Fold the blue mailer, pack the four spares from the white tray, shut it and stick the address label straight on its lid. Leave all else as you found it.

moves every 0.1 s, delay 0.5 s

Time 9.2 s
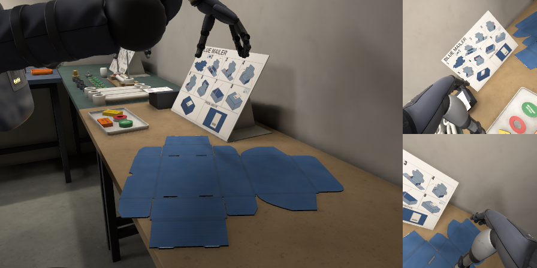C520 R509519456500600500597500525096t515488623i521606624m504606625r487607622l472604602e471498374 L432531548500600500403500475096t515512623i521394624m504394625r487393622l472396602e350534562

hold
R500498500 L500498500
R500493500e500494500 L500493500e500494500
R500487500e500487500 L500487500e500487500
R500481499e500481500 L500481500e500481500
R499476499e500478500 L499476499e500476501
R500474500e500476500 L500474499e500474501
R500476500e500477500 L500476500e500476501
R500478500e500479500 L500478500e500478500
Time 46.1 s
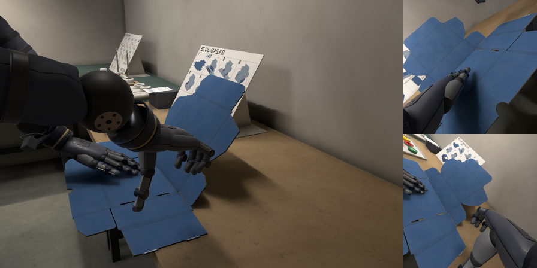C520 R484564368510598515555482582096t517469614i523580605m505584611r486579606l468569591e405497298 L434597421516599502402516486030t556396575i527357598m504346601r483355598l461379588e375547493

R451504495503496498500e436537521 L516489504501519503500i500499498m500494494
R453504495503496498500e439531526 L517490504501519503500i500498498m500495495
R452505496503496499500e442525530 L517491504501518503500i500500499m500498497
R451507497504496499500e445520534 L516491504500518503500i500501501
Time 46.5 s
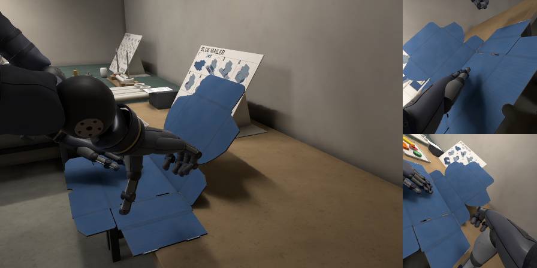C520 R473565366511598518552479583096t517469614i523580605m505584611r486579606l468569591e386511299 L435589421514599501401514498026t556396575i527357598m504353609r483355598l461379588e379542500

R453512500504496499500e450513533 L515490504500518502500i500501501
R455518503504496499500e457500525 L516490504501518502500
R457525507504496499500e462494521 L516491504501519503500
R459530509503496499500 L517491503501519503500
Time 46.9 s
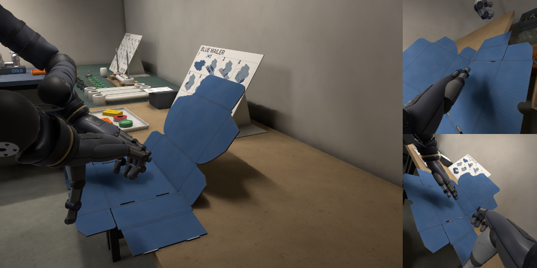C520 R453566364514596524547473584096t517469614i523580605m505584611r486579606l468569591e359524309 L441584423509600500404509526031t556396575i527355596m505347602r483355598l461379588e385533507

R461531511503496499500 L516490503501518502500
R461531512504497499500 L516490503501518503500
R461532512504497499500 L516491504500518503500e515471498
R464530511503497498500 L515491503500517502500
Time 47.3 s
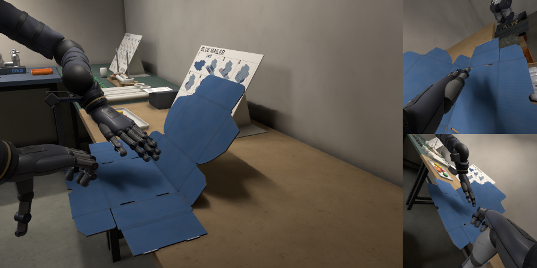C520 R433572365514594530542467585096t517469614i523580605m505584611r486579606l468569591e339526322 L448580425506600499414505551030t556396575i527356597m505347602r483355598l461379588e392522512

R478518507 L509494502500511501500
R492506502
R499501500500499501500 L500500500
hold
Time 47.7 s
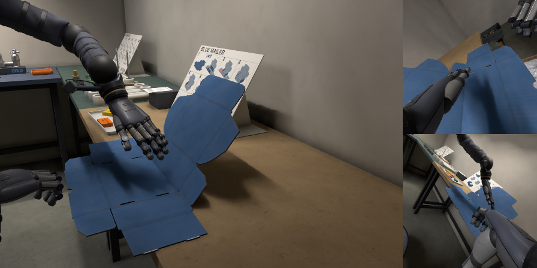C520 R416586369515592536537462585096t517469614i523580605m505584611r486579606l468569591e328526332 L455576426501600500431501572030t556396575i527356597m505347602r483355598l461379588e398509512

hold
Ll499497497
Lt510507504i499505506m500502503
Lt522532520i497515515m500513512r501505506l500499499
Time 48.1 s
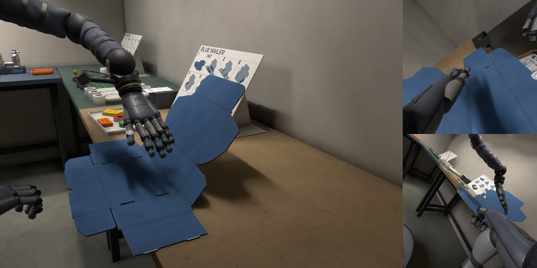C520 R408592372515591538534459585096t517469614i523580605m505584611r486579606l468569591e325525336 L458574427500600500441500581030t556396575i527356597m505347602r483355598l461379588e400506511

Lt514562538i496524520m499524517r502516514l504505506
Lt481586545i496531521m499537519r503521517l507511511
Lt442587530m500533512r504525515l509512512
Li498514507m500522506l508513510
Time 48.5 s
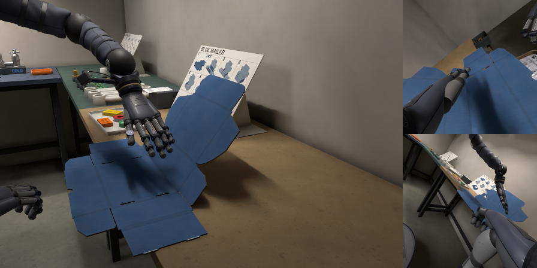C520 R408592372515591538534459585096t517469614i523580605m505584611r486579606l468569591e325525336 L458574427500600500441500581030t556396575i527356597m505347602r483355598l460378586e400507511

Lt470529500r502515506l505509507
Lt492512497r500510504l502505504
Rt502500500 Lt494504499
Rt517510505i500507504m500503503 Lr500503501
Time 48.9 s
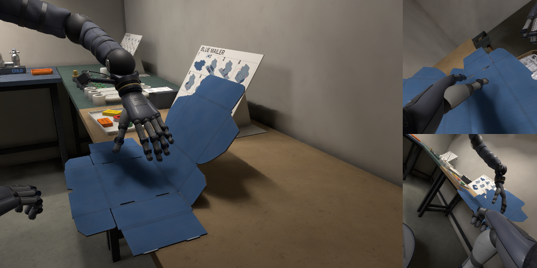C520 R408592372515591538534459585096t517469614i523580605m505584611r486579606l468569591e325525336 L458574427500600500441500581071t564468619i522385620m504378622r485373613l465384594e400507511

Rt550543504i501528509m500520509r500510505l499502502
Rt562580487i502546504m500542508r499532509l497515508
Rt539605464i503551489m500557493r497552501l493534507
Rt492597457i503534484m500544486r497550490l491543497
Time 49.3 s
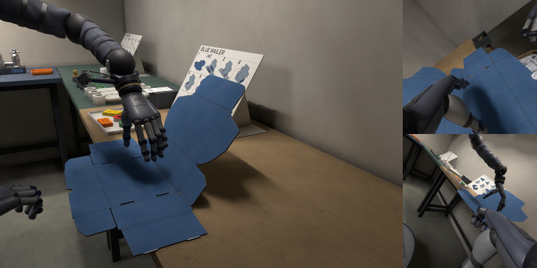C520 R408592372515591538534459585096t517469614i523580605m505584611r486579606l468569591e325525336 L458574427500600500441500581096t520511623i521394624m504393625r487392621l471395602e400507511

Rt472561471m500522487r497531486l494534489
Ri501506494m500509492r499512490l499518490
Rt488508497m500506494r499506493l502507494
R500502501l502505496 Lt500492502i500504502m500505500r500504500l501503502
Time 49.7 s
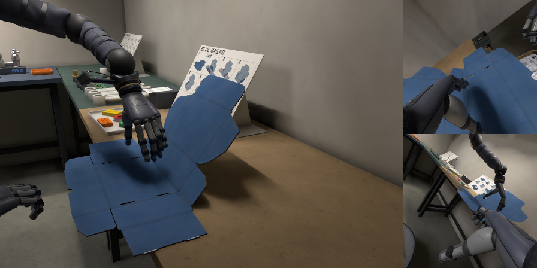C520 R408592372515591538534459585079t577523612i525618613m505615621r486600615l466578597e325525336 L458574427500600500441500581096t515512623i521394624m504393625r487394622l472395602e400507511

R497513505501501499500 Lt500485501i500512501m500512500r500512500l501509505
R494525510502502499500t501499500l500502498 L500502500i500512501m500512500r500512500
R493530512503502499500t501500500r500501500l500501499 L501513497500501500500t500497500i500510500m500511500r500510500l500509504
R494531512503501499500t499500500l499501498 L501525493500503500500t500498500m500505500l500503501
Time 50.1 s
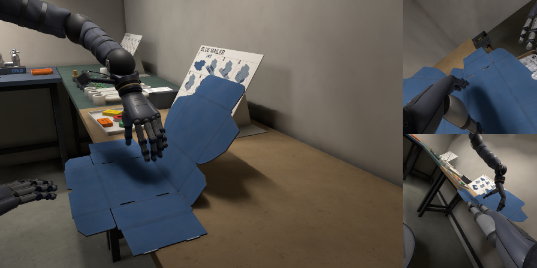C520 R408592372515591538534459585030t559602575i527643598m505650605r483641601l459619589e325525336 L458574427500600500441500581096t515512623i521394624m504393625r487393622l472395602e400507511

R496531513503501499500t499501500l499501498 L501528492500503500500t500496500i500501500m500499500l500503501
R499528514502502499500l499501498 L501524494500502500500t500487500i500503501m500499500
R509517515l500501499e510513505 L501519498t500499500i500502500m500501500
R520505516e515508489 L500514500t500503500i500501500
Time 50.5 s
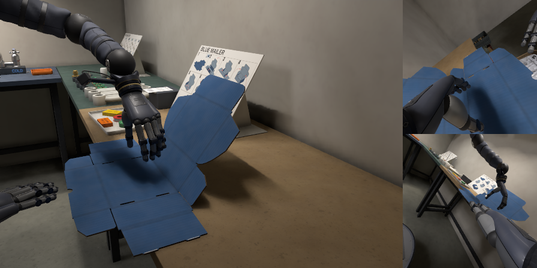C520 R406599375516590540535457583030t556603575i527644597m505653602r482644597l461623586e325529340 L458575427500600500441500581078t515498624i521406625m504405625r488405622l472403606e400508510

R526499516500500500500l500502498e519506481 L500509501m500502500
R525496514l500502498e517507486 Lt500506500
R515486508 Lt500506500
R504475502 Li500499500
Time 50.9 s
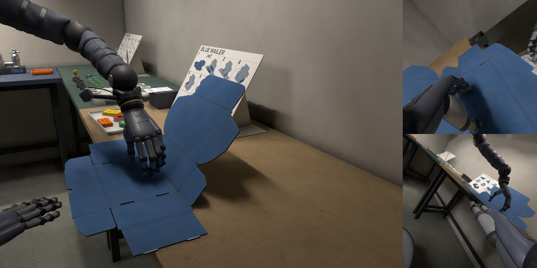C520 R405611381518588543536453581030t556604575i527644597m505653602r482645597l460622587e328536346 L458586424500600500444500583069t515492625i521410626m504407625r488408622l472407608e400514505

R502469501499500500500 Lt500506500i500498500
R506468502498500500500r500499500 Lt500507499m500499501
R513469505496500501500l500500499 Li501498500
R518471507495500502500l500501499 Lt500507499i501497499
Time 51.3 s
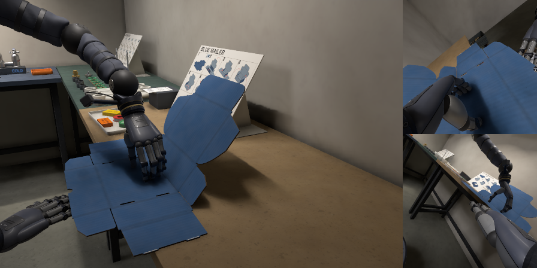C520 R415611387518588543536453581030t556604575i527644597m505653602r482645598l460624584e334538340 L459586423500600500444500583069t515494625i521411626m504410625r488408622l472407608e400514504

R523475509494500502500m499501498r499503496l499501499 L498511504
R526481511494500502500l499502497 Li501497500
R528488512494500502500m499501499r498506494l498502497 Li500500501
R528495512494500503500r496508492l498502497 Lt502505499m501499500
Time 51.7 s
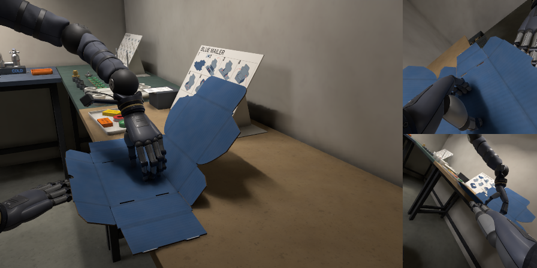C520 R416599387517590540537456582030t556604575i527644597m505653603r483641601l461622587e333533334 L459586423500600500444500583070t515495625i521411626m504409625r488408622l472407608e400514504

R528504510494501503500m500500501r495509491l499502497 Lt501500500i499502500
R524511509495501502500r494506493 Lt501495501m501501501
R515510505r494504496 Lt501489501i499504500m501503500
Rr493503496 Lt501484501i500507501m501504501
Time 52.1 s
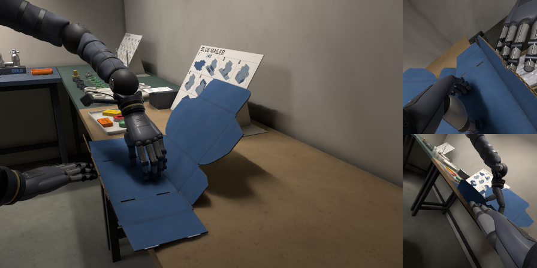C520 R425590390513594531538466586030t556604575i527644597m504653601r486637604l461622587e342535328 L459586423501600500444500583075t514499624i522407625m503410625r488408622l472407608e400514504

Rr493502497 Lt501485501i500506501
Rl500502497 Lt501488501
Rr496500500 Lt501493500i500503500m500502500
Rr497497504 Lt501496500i500501500m500501500
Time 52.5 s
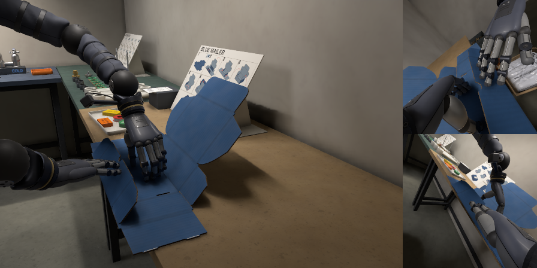C520 R434591395511596525539473588030t556604575i527644597m504654602r485646595l460621588e351541329 L459586423501600499444501583077t514500624i521408625m503409625r488408622l472407608e400514504

Rm498499500 Lt501498500
Rr498496505 Lt501499500
Rm498500499r498496505 Lt501500500
Rm498500500r498496505 Li500500499
